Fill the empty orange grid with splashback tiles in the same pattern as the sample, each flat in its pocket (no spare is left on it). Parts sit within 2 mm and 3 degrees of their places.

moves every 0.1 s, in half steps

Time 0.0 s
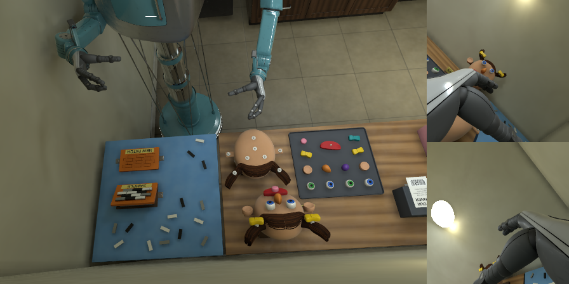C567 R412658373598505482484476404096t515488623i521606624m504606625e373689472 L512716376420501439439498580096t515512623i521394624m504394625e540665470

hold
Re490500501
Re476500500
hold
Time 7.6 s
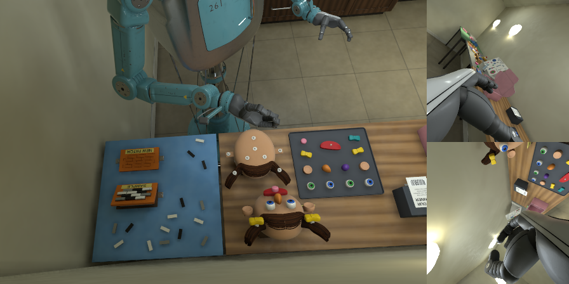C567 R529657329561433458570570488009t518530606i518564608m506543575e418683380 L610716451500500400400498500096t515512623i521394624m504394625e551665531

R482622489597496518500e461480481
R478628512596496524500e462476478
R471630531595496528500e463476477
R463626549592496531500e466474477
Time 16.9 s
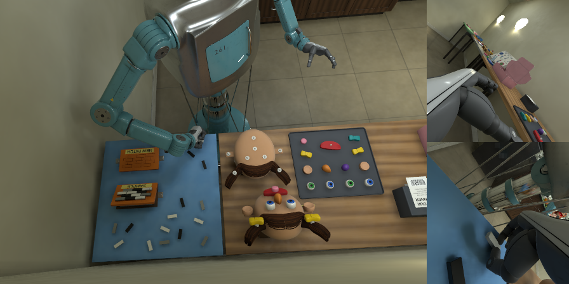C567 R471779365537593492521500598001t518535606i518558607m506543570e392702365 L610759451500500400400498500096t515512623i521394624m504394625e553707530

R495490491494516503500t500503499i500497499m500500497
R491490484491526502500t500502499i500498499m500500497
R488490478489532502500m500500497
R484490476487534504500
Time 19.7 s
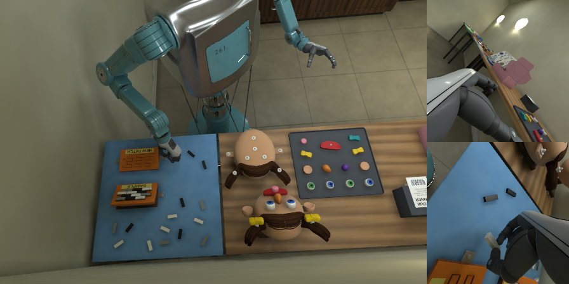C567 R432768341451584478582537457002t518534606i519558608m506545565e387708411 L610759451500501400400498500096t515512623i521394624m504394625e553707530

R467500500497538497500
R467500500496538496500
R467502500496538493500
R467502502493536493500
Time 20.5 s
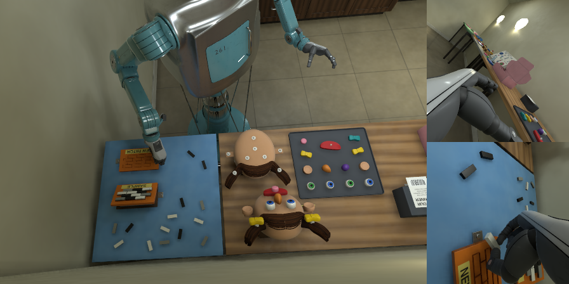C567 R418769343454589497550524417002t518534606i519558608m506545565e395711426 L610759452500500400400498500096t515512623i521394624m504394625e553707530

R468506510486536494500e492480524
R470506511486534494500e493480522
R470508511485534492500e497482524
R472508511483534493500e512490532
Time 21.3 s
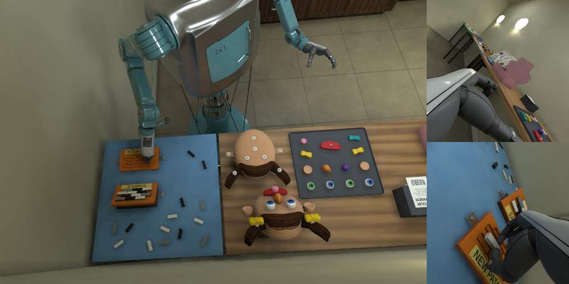C567 R408772348460591498508501400002t518534606i519558608m506545565e402709439 L610759452500500400400498500096t515512623i521394624m504394625e553707530

R493506504
hold
R500502500
hold
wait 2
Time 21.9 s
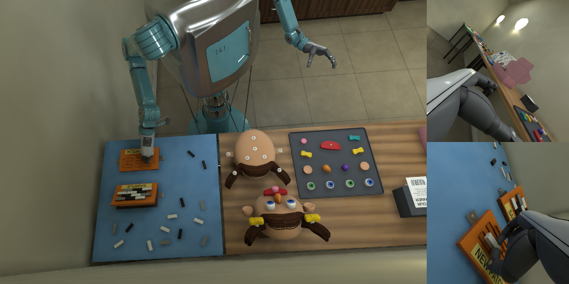C567 R407773348459591498506500400002t518534606i519558608m506545565e405710440 L610759452500500400400498500096t515512623i521394624m504394625e553707530

R503500500497502500500
R506502500493504501500e508500506
R506504500
R500506500e490496495
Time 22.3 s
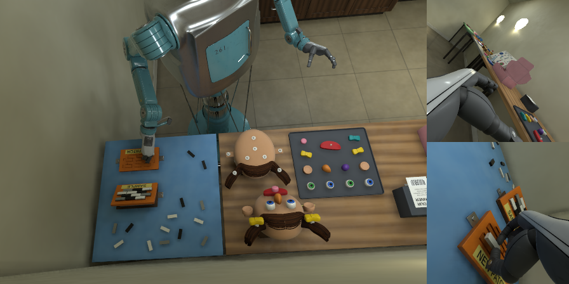C567 R408773348459591496505497400002t518534606i519558608m506545565e406710441 L610759452500500400400498500096t515512623i521394624m504394625e553707530

R500510500e485496492
R500510500e485496492
R500508500e486496494
R500504500e485496492
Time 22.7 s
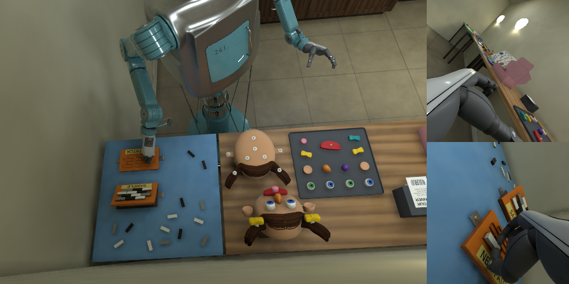C567 R408775348459591496505497400002t518534606i519558608m506545565e403709439 L610759451500500400400498500096t515512623i521394624m504394625e553707530

R501504501e484494491
R503502500e486494491
Re486494491
R500502500499500499500t501502500i500497499
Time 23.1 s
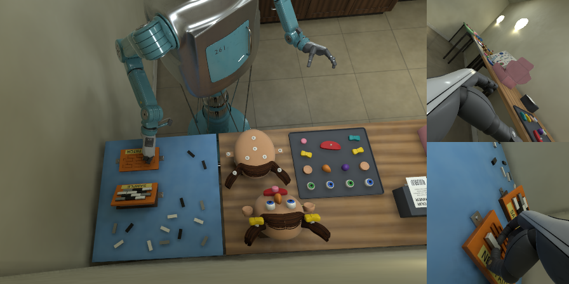C567 R408775348459591496505497400002t517534606i519558608m506545565e400708438 L610759451500500400400498500096t515512623i521394624m504394625e553707530

Rt500501500i500499500e490496495
Rt500499500i500501500
R500502500i500502500
Rt500498499i500503500
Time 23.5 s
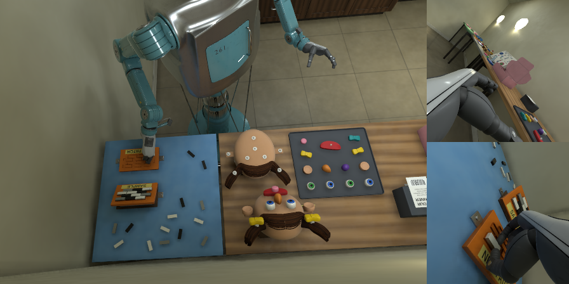C567 R408776348459591495505497400003t517533606i519559607m506545565e399707437 L610759452500500400400498500096t515512623i521394624m504394625e553707530

Rt500497500i500503500
Rt500497500i500504500m500500501
R500500500i499503500m500499505
Rm500500506
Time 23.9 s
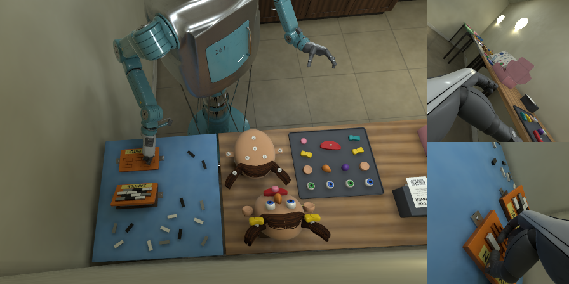C567 R408776348459591495505497400008t517530606i518563608m506544567e399707437 L610759452500500400400498500096t515512623i521394624m504394625e553707530

R500492500m500500506e490494495
R503484497i500501500m500500504e479488489
R512478484500494500500e466490471
R525476465501486501500e468500459
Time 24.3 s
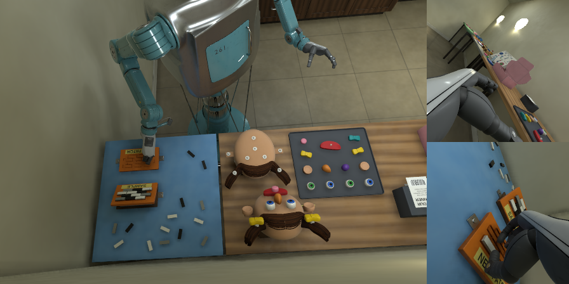C567 R409773346459591494506497400009t517530606i518564608m506544573e395705435 L610759452500500400400498500096t515512623i521394624m504394625e553707530

R537474443501480501500m500500501e479516444
R549470426500476500500e484524428
R554470419500474500500e484524413
R556474415501474501500e487522404
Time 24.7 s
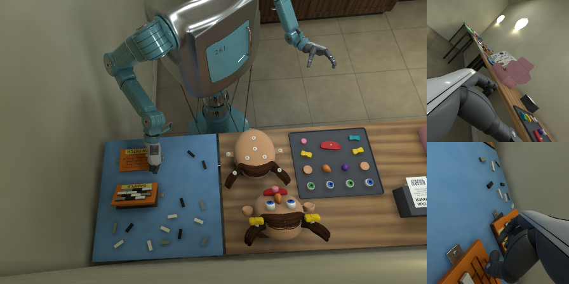C567 R419767332460591488522497403009t517530606i518565608m506544574e391710420 L610759452500500400400498500096t515512623i521394624m504394625e553707530

R556480415500476503500e494520401
R556484415499476501500
R557488417500476500500
R558490415500474500500
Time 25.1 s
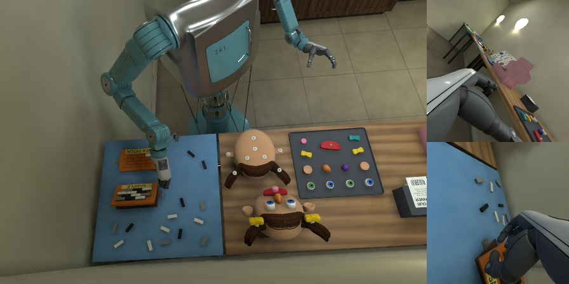C567 R430764314461590481539498408009t517530606i518565608m506544574e391713399 L610759451500500400400498500096t515512623i521394624m504394625e553707530

R557494414500474500500
R557496414500476500500
R558500415500476500500
R557504417499474501500
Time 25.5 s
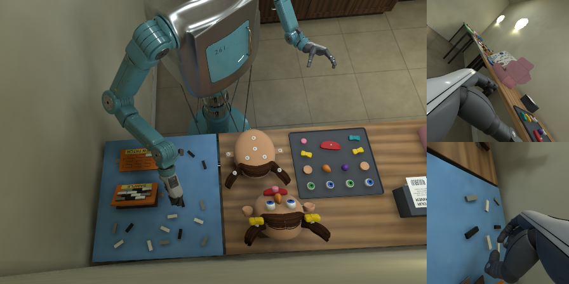C567 R443763296464590475555498416009t517530606i518565608m506544574e396714379 L610759451500500400400498500096t515512623i521394624m504394625e553707530

R556508415499474501500
R556510415500474500500
R557512417500476500500
R558516418500476500500
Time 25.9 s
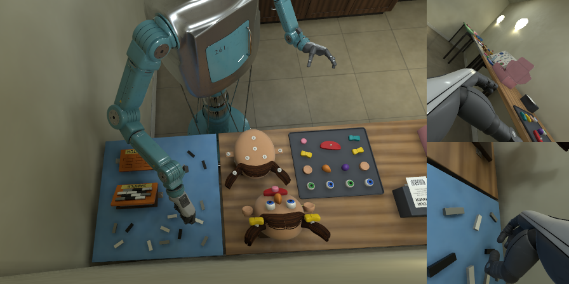C567 R455765278468590469569499428009t517530606i518565608m506544574e405712363 L610759451500501400400498500096t515512623i521394624m504394625e553707530

R558522418500474500500
R557528420500474500500
R551530428500474500500
R546530437500474500500
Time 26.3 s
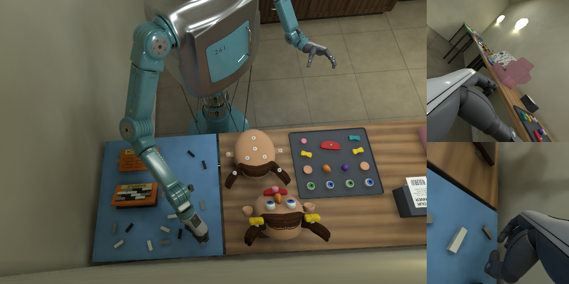C567 R466770261474589464581500441009t517530606i518565608m506544574e420709349 L610759451500501400400498500096t515512623i521394624m504394625e553707530

R535526452500478500500
R524518467500484500500
R511510485
R504504496497496500500
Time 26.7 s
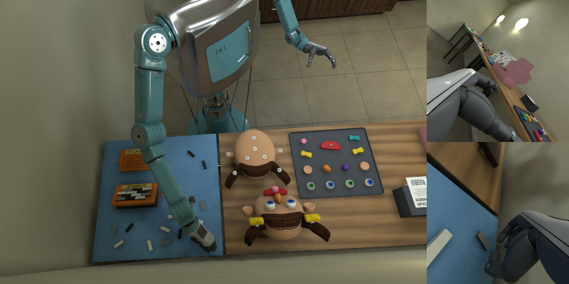C567 R472774253478589461587500451009t517530606i518565608m506544574e431705342 L610759451500501400400498500096t515512623i521394624m504394625e553707530

hold
R500500503500500500500
R499500501
hold
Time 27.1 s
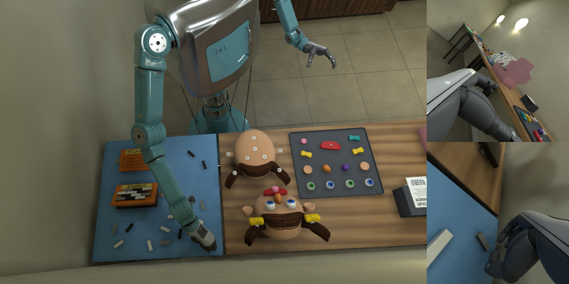C567 R472774253478589460588500452009t517530606i518565608m506544574e431706342 L610759451500500400400498500096t515512623i521394624m504394625e553707530

hold
R500510503
R500520506
R503524506
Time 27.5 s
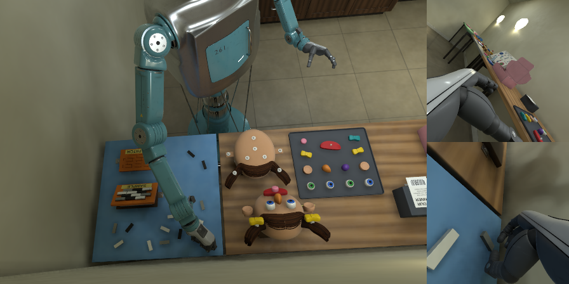C567 R472777254478589460588500452009t517530606i518565608m506544574e431706343 L610759451500500400400498500096t515512623i521394624m504394625e553707530

R503520503
R501514501
R500510500
R500506500
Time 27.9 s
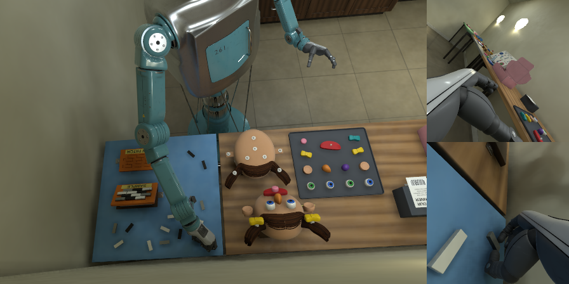C567 R472779254478589460587500452009t517530606i518564607m506544574e434707343 L610759452500500400400498500096t515512623i521394624m504394625e553707530

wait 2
Rt500503500i500498500
Rt500505500i500496500
hold
Ri500496501
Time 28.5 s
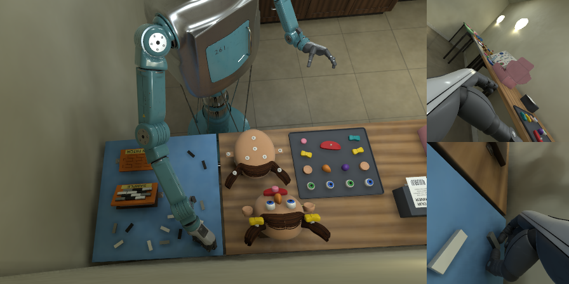C567 R472779254478589460588500452004t517534606i518561607m507544574e434707343 L610759452500500400400498500096t515512623i521394624m504394625e553707530

Ri500496501
Rt500501500i500496501
Rt500499499i500499499
Rt501502498i501498498m500500498
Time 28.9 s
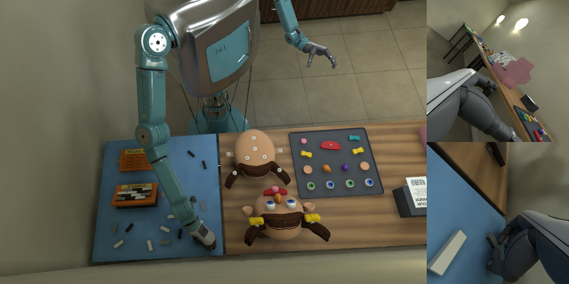C567 R472779254478589460588500452002t517534606i518559607m507544574e434707343 L610759452500500400400498500096t515512623i521394624m504394625e553707530

Rt501505497i501495497m500500497
Rm500500497
R499500501t501506498i501494498m500500497
R499496501t500506498m500500497
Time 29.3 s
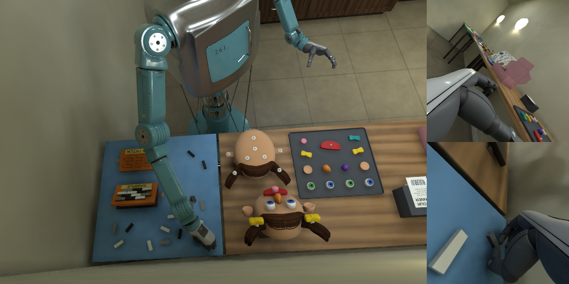C567 R472779254478589460588500452001t518535606i519558607m507544570e434707343 L610759452500500400400498500096t515512623i521394624m504394625e553707530

R497488503500502500500m500500497
R486480515500508500500t500504498i500496498m500500497
R474474534500514500500t500502499i500497499m500500497
R459470556500520500500m500500497
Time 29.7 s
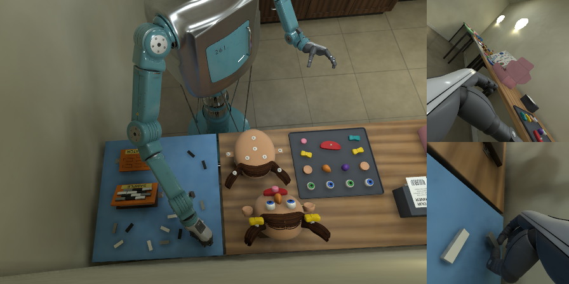C567 R468775259475589462584500446001t518534606i518558608m507544566e426708346 L610759451500500400400498500096t515512623i521394624m504394625e553707530

R449464569499526501500t500503499m500501498
R443464578499528501500m500501498
R442466579500528500500t501504498i501496498
R439472582500526500500t501505497i501495497m500500498
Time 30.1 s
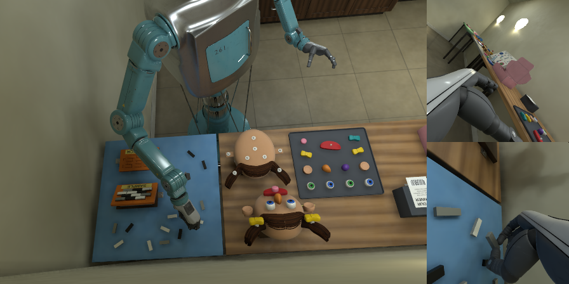C567 R456768276468589467572500430002t518534606i518558608m507545564e408711359 L610759452500500400400498500096t515512623i521394624m504394625e553707530

R439478582500526500500t500506497i501494497
R439482582501528501500
R439486584501528501500
R439490584501528501500
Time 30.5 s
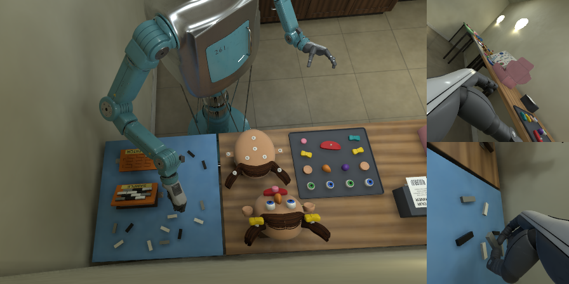C567 R442764293462589474557500418002t517535606i518558608m507545563e395711373 L610759451500500400400498500096t515512623i521394624m504394625e553707530

R437494586501528501500t501507497i501493496
R439498584500526503500
R439502584499526501500
R439506584500528500500
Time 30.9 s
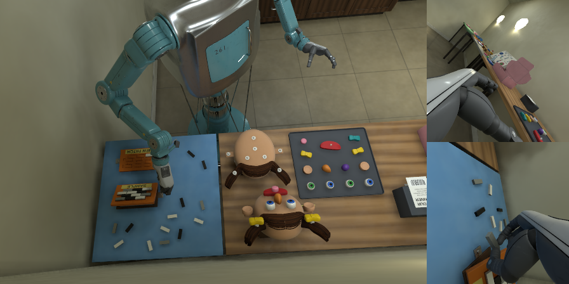C567 R429763311457588481540500409002t518535606i518558608m507545563e389710391 L610759451500500400400498500096t515512623i521394624m504394625e553707530

R437510586501528501500
R437516583500526503500
R439520582500526503500
R443524575501528501500t500506498i501494497
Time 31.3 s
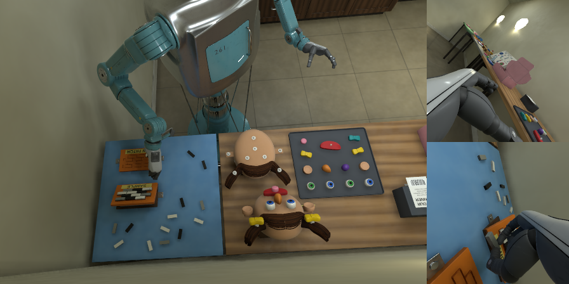C567 R416767329454588490522500402002t518535606i518558608m507545563e387709411 L610759452500500400400498500096t515512623i521394624m504394625e553707530

R452526567500526500500t500504499i501496498e513492569
R460528554499522501500t500503499m500500501e512494556
R469526544500516503500
R482518524501510501500m500500502
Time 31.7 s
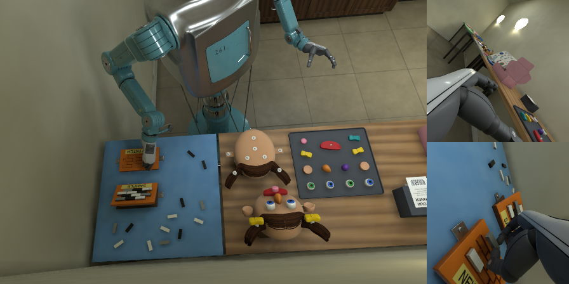C567 R408772340452588496508500400002t518534606i519558608m507545564e390707423 L610759452500501400400498500096t515512623i521394624m504394625e553707530

R494508508
R500504500
hold
hold
hold
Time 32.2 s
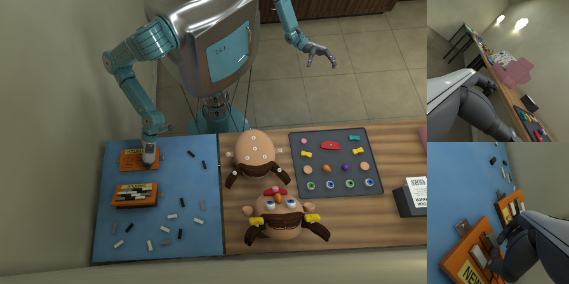C567 R408773340452588497507500400002t518534606i519558608m507545565e391708424 L610759452500501400400498500096t515512623i521394624m504394625e553707530

R499504499501502501500
R499508499
R499510501501502501500
R499510501
